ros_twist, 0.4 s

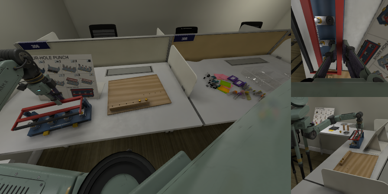R 777 185 123, 0 0 -100, 97 -23 0, 16. Base. Head -32 48. Camera 223 -42 542, 57 -36 -74, -53 -85 0

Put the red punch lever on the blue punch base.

twist: {linear: {x: 0.001, y: 0.006, z: -0.011}, angular: {x: 0.07, y: 0.04, z: 0.00}}
gripper: {position: 0.000}
cmd_vel: {linear: {x: 0.000, y: 0.000}, angular: {z: 0.000}}
head: {pan: 0.00, tilt: 0.00}
